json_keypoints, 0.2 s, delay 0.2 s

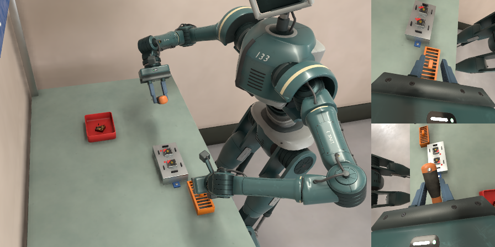R 385 -157 176, -3 69 -73, 100 2 -2, 32. L 355 212 97, -5 -71 -71, -100 8 0, 40. Base. Camera 726 953 1000, -29 -72 -63, -94 34 4
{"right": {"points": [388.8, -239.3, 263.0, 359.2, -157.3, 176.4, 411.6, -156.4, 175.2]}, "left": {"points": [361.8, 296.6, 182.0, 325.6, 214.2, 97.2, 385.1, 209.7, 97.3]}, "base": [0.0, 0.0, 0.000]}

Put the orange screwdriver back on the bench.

{"right": {"points": [352.3, -299.3, 238.0, 338.3, -240.2, 134.0, 358.3, -239.5, 133.6]}, "left": {"points": [361.7, 296.5, 182.1, 325.5, 214.2, 97.2, 385.1, 209.5, 97.3]}, "base": [-0.1, 0.2, 0.000]}
